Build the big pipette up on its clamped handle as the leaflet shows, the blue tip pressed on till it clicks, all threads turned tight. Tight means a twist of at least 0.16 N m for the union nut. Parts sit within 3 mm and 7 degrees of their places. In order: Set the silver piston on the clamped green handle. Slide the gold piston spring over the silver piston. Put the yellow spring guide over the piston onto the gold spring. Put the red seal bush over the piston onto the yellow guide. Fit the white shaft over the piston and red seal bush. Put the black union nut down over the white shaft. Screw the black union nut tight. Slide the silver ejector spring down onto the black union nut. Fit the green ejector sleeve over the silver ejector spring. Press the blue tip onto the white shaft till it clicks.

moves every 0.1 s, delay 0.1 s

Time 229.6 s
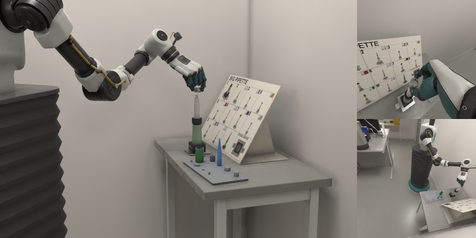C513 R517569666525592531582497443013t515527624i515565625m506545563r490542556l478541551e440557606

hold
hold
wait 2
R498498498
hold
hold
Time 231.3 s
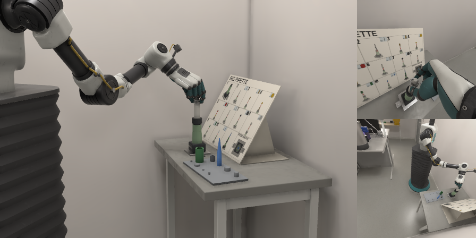C513 R517582666525591531582497443013t515527624i515565625m506545563r490542556l478541551e438561602

R498523499
R499515500
R499509500
hold
hold
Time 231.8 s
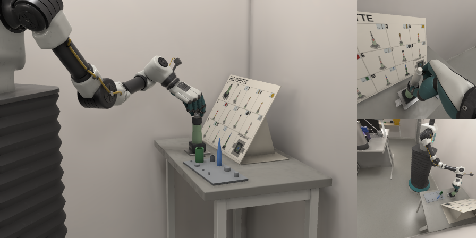C513 R517593666525592531582497444013t515527624i515565625m506545563r490542556l478541551e437563601

hold
hold
Rt501508498i501492498
Rt500503500i500497500
Rt500499500i500501500
Rt500497500i500503500
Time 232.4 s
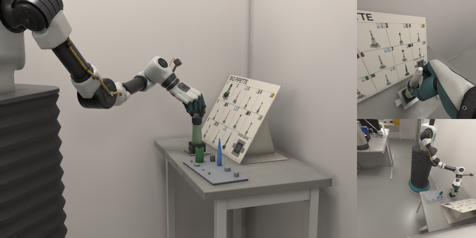C513 R517593666525592532582497444014t515527624i515566625m506545563r490542556l478541551e437563601

Rt500495500i500505500
Rt500493500i500508500m500499505r500500503l500499502
Rt500496500i500506500m500498507r500499504l500498505
Ri500503500m500499509r500500505l500499504
R499497499r500500504
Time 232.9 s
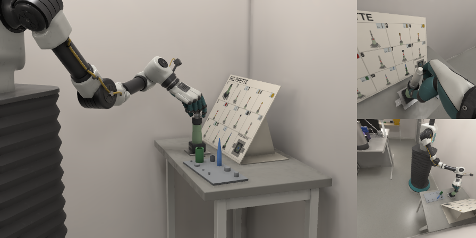C513 R517593666525592531582497444024t515520624i515574625m506543568r490542559l478540554e437563601

R498491497m500501504r500500504l501500502
R495485494r500500502
R488490484498499501500r500500502
R481501473496497503500m500500501r500500502l500500502
R481512466495497503500
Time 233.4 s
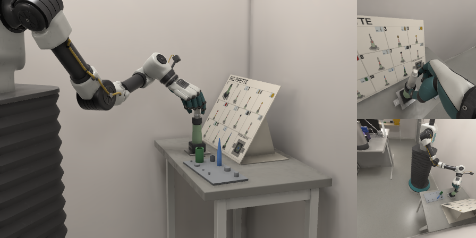C513 R515589663524592531583497444025t515520624i515574625m507544573r490542563l478540557e436565599

R485519463495497503500r500499501
R494523462495497503500r500499501l501500501
R504524461494497503500
R512522462494497503500
R516521464495497503500
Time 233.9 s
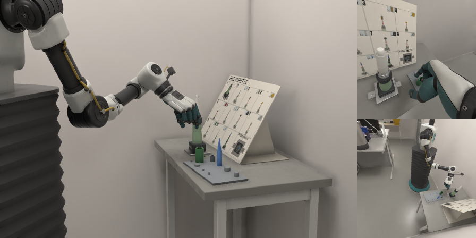C513 R510600643518596523586496449024t515520624i515574625m507544574r490541566l479540559e434575582

R516517471496497503500
R513512478496498502500
R507505489
R501500496
hold
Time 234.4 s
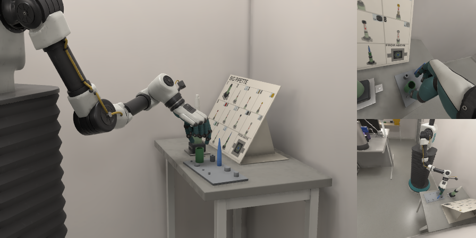C513 R518609629513598517588497453024t515520624i515574625m507544574r490541566l479540559e440576570

hold
R499506501
R499513501
R499515500
R499512500
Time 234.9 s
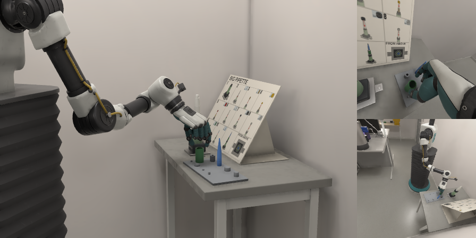C513 R517612630513598517588497453024t515520624i515574625m507544574r490541566l479540559e440576570

R499509500t500504500i500495500m500500499
R499506500t500502500i500498500m499500500
Rt500504500i500496500
Rt500500501i500501500m500500501
Rt500499500
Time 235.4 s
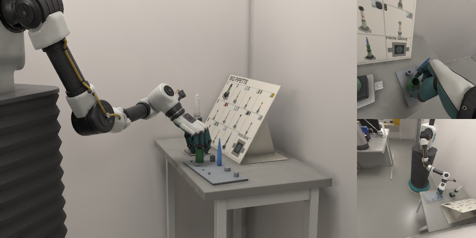C513 R518617630513598517588497453020t515522624i515572625m506544574r490541566l479540559e439576570

Rt500504500i500495500
Rt500505500i500495500
Ri500495500
Rt500504500i500494500
Rt500501500i500498500
Rt500505499i501495499m500500499
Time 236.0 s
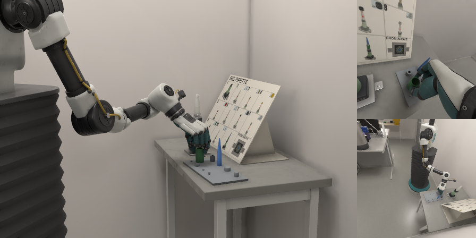C513 R518617630513598517588497453014t515526625i515567626m506543574r490541566l479540559e439576570

Rt500510497i501491497m500500497r500500497l500500498
Rt501512497i502489497
Rm500500497r500500497l501500497
Rt501512497i501488497m500500497r500500497
Rm500500497l501501498
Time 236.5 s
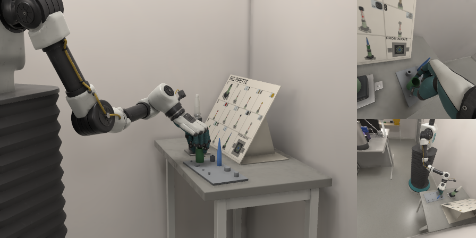C513 R518617630513598517588497453012t515528624i516566625m507544571r490541563l479540557e439576570

Rm500500497r500500497l500500498
hold
R499494500m500500497r500501497l500500498
R499485500
R499473501m500500497r500501497l500501498
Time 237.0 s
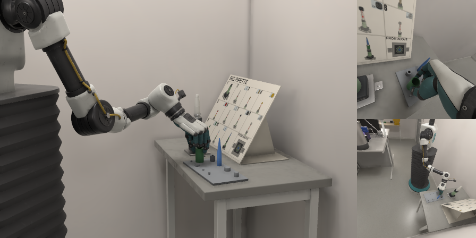C513 R517616630513598517588497453012t515528624i515566625m507544567r490541559l479540554e439576570

R499462503
R499455508m500501498r500501498l500501498
R498451515
R498452522
R498454527
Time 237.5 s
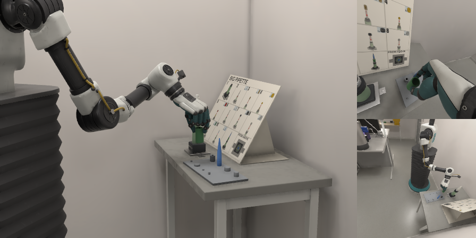C513 R517594634513598517588497453013t515528624i515566625m507545564r490542556l478541551e442572579

R499456530
R499458532
R499458533
R498459532
R498458533
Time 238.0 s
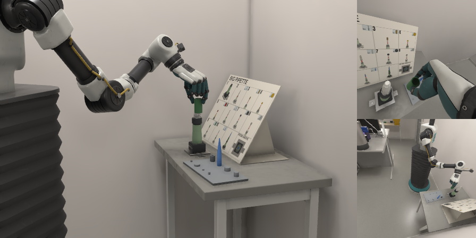C513 R517572651513598517588497453013t515528624i515566625m507545564r490542556l478541551e444560600

R498459533
R498471529
R499492522
R499505513
hold
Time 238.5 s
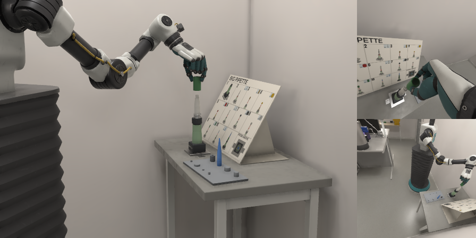C513 R517561666512598516588497453013t515528624i515566625m507545564r490542556l478541551e444548612

hold
hold
hold
R498503500
R498507500
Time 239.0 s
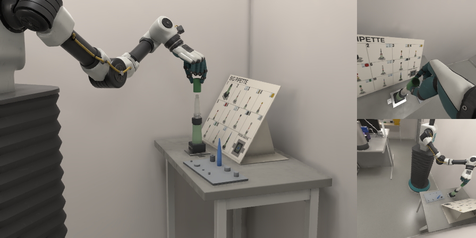C513 R517561666513598517588497453013t515528624i515566625m507545564r490542556l478541551e444548612

R499509500
R499509500
R499512500
R498516499
R498521499
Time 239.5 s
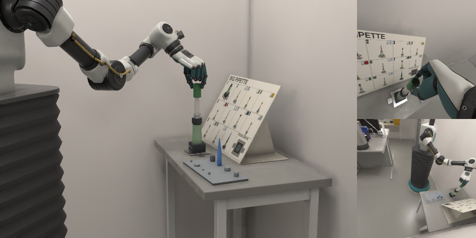C513 R517568667513598517588497453013t515528624i515566625m507545564r490542556l478541551e443551610

R498524500
R498523500
R499519499
R499512499
R498507499
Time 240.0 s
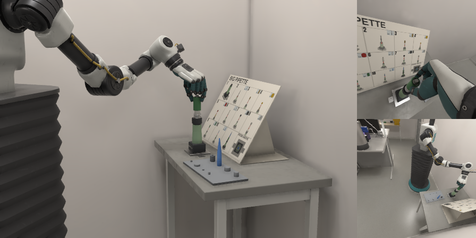C513 R517580667513598517588497453013t515528624i515566625m507545564r490542556l478541551e441555608

R498502500
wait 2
Rt500506499i501494499
Rt500499500i500499500
Rt500498500i500502500
Rt500496500i500504500
Rt500493500i500508500m500500502r500499502l500499501
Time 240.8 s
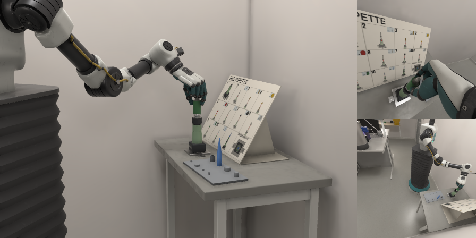C513 R517581667513598517588497453016t515526624i515567626m507545564r490542556l478541551e441555608

Rm500499506r500497503l501497503
Rm500498507r500499506l501498505
Ri500501500m500499507r500499504
Rm500500505r500500503
Rr500500502l500501503
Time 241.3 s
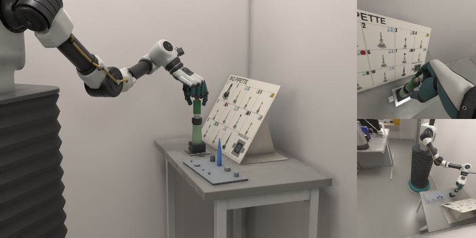C513 R517582667513598517588497453025t515519624i515575626m507543572r490540562l479539556e441555608

R499493499r500500502
R499485499r500500502l500500502
R500475496t500501500i500499500r500500502l500500501
R502468491m499500501r500500502l500500501
R505474480501501499500t500503500i500496500
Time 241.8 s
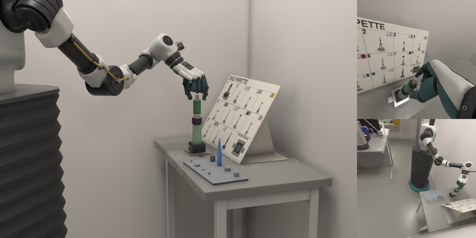C513 R517573665513598517588497453024t515520624i515574626m507543574r490540565l478539559e442554608

R509491467502502499500t500507499i501492499m500500499r500500499l501500499
R512511460503502499500t500502500i500496500m500501500r500500501l501499500
R513521459503502498500t501506499i501493499m500500499r500500499l501500499
R512526460502502498500t500500501i500499500m500500501r500500501l500500501
R511527462502503499500i500501500l500500501
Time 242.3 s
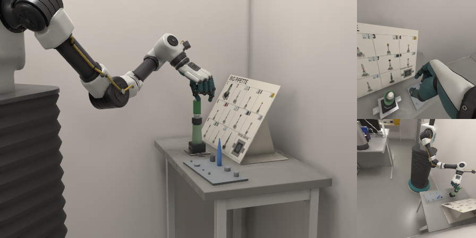C513 R524578646516596521586496450015t515526624i516567625m506543573r490540565l479539559e448564591

R510527462502503499500
R510526462502502498500
R511526462502502498500
R511526462502502498500
R510524465502502499500
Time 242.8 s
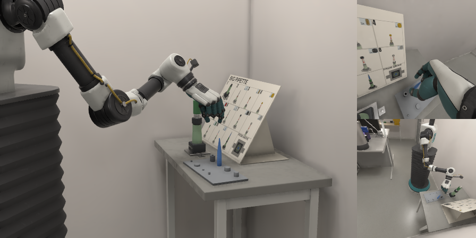C513 R531594626519595524584496446018t515524625i515569625m506543574r490540566l479539560e452571567

R508518472502502499500
R505511482
hold
R499500499
hold
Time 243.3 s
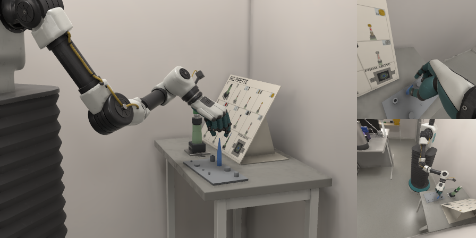C513 R534600618521595525583497445018t515524625i515569625m506543574r490540566l479539560e453571557

hold
hold
R498506500
R498515501
R498525501
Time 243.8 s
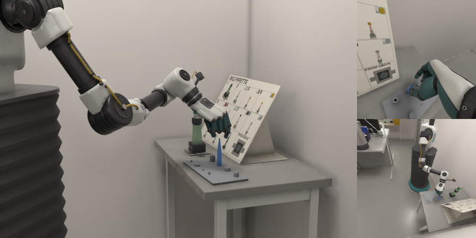C513 R534602618521595525583497445018t515524625i515569625m506543574r490540566l479539560e453571557

R498529501501501499500
R498526500
R499520500t500505499i500496500
R499513500500500500500t501512497i501491498m500500499r500500499l500500499
R499507500t500504500i500496500m500500501r499500500l501500500
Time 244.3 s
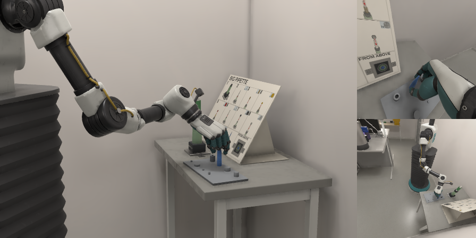C513 R534615618521594526583497444015t515526624i516567625m506543574r490540566l479539560e449573559

R499502500t501511497i501490497m500500499r500500499l500500499
Rt499496501i499503501m500500501r500500501l500500501
Rt501509498i501491498m500500498r500501499l500500499
Rt500501500i500499500m500500501r500500501l500500501
Rt501517494i502484494m500500498r500501498l500500498
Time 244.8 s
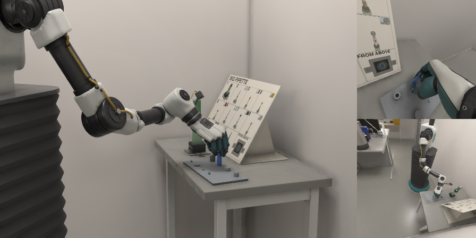C513 R533617618521594526583497444003t516534623i516560624m506543573r490540565l479539559e448574559

Rt503529487i505473487m500500497r500500497l501500497
Rt504532484i506469484
Rt504532484i506469483m500500497r500500497l501501497
Rt504532484m500500497r500500497
Ri506469483m500500497l500500498
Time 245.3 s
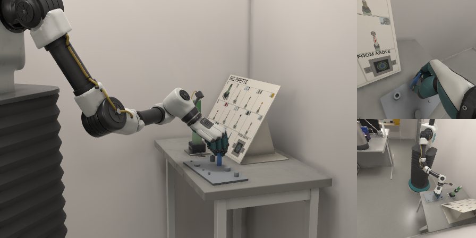C513 R533617618521594526583497444000t515536623i517559624m507544569r490540561l479540555e448574559

Rm500500497r500500497l500500498
hold
R499497500m500500497r500501497l500501498
R499490500
R498480501
R496471507t505532484m500501498r499501499l500501499
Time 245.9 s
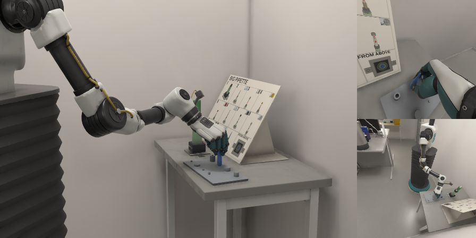C513 R533614618521594526583497444000t515536623i516559624m507544565r490541557l479541552e449573559

R494465515
R491462524
R489461530r500501499
R488461533
R488462532
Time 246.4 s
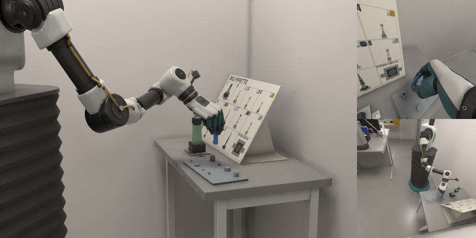C513 R530596629521594526583497444000t515536623i516559624m507545563r490542556l478541551e449571572

R488461532
R488461532
R488462531
R488462531
R488461532
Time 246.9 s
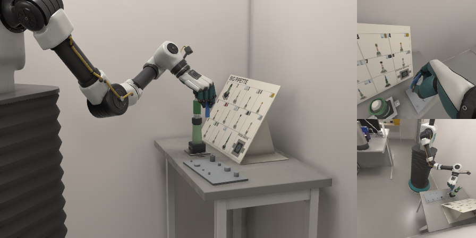C513 R524576646521594526583497444000t515536623i516559624m507545563r490542556l478541551e446564593

R488460532
R487462532
R488467531
R490485524
R493502516
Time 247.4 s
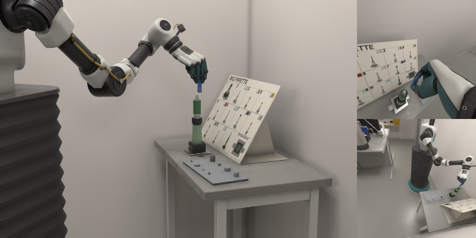C513 R518558663521594525583497444000t515536623i516559624m507545563r490542556l478541551e443552610

R496507507
hold
hold
hold
R498500500
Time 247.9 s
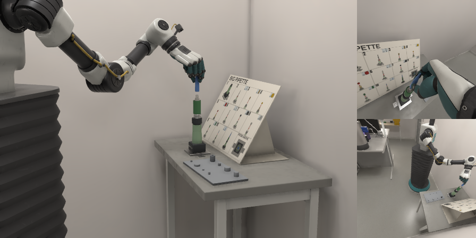C513 R517561666521594526583497444000t515536623i516559624m507545563r490542556l478541551e442552610

R498503501501500499500
R498504500
R498503499
hold
hold
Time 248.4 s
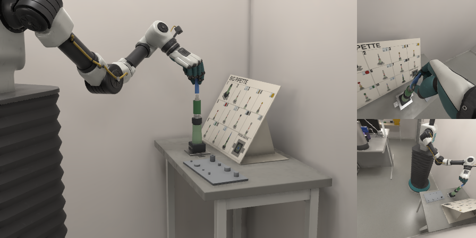C513 R516563667522594526583497444000t515536623i516559624m507545563r490542556l478541551e441553610

hold
R499498500
hold
R499500499
R499501499
R499502499
R499501500
R498500500
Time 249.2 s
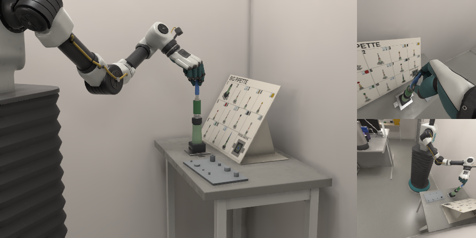C513 R517564667522594526583497444000t515536623i516559624m507545563r490542556l478541551e441553609

hold
hold
R499499499
hold
hold
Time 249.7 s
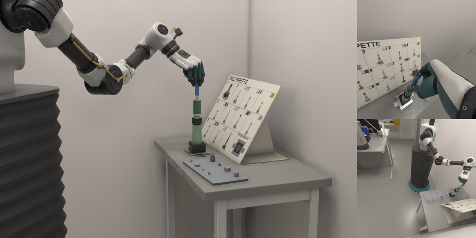C513 R516564667522594526583497444000t515536623i516559624m507545563r490542556l478541551e441553609

R499495500
R499492500
R499490499t506532484
R498492499
R498496499
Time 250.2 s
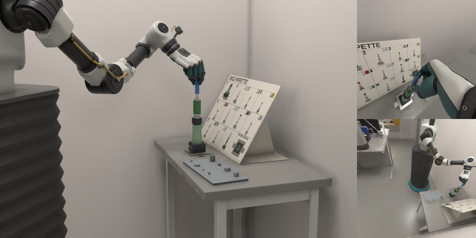C513 R517562667522594526583497444000t516536623i516559624m507545563r490542556l478541551e441552610

R498500500
hold
hold
hold
R498499499
R498500498500500501500
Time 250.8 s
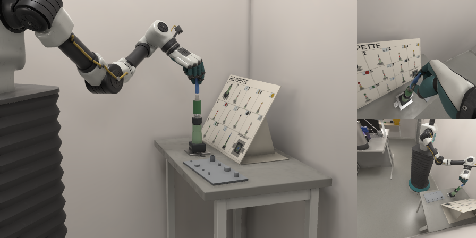C513 R516562667522594526583497444000t516536623i516559624m507545563r490542556l478541551e441553610

hold
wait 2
R499498499
hold
R499500499
R499502500
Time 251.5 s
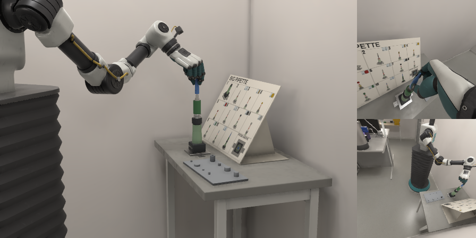C513 R516563666521594526583497444000t516536623i516559624m507545563r490542556l478541551e441553610

R499502500
R498501499
R498500499
hold
hold
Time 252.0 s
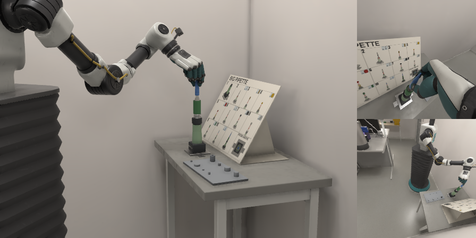C513 R516564666521594526583497444000t517536623i516559624m507545563r490542556l478541551e441553609

R499495500
R499492500
R499491500
R499492499
R498496499
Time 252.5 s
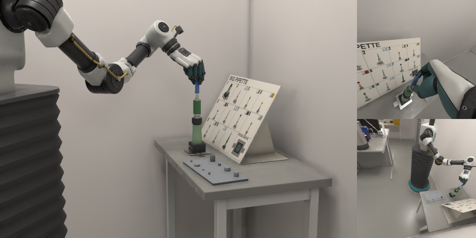C513 R517562666521594526583497444000t517536623i516559624m507545563r490542556l478541551e442552610

R498499499
hold
R499499500
hold
hold
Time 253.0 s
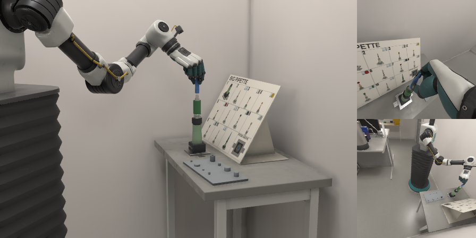C513 R517563666521594526583497444000t517536623i516559624m507545563r490542556l478541551e441552610

R498499499499500500500
R498500499
hold
Rt503532483
hold
hold
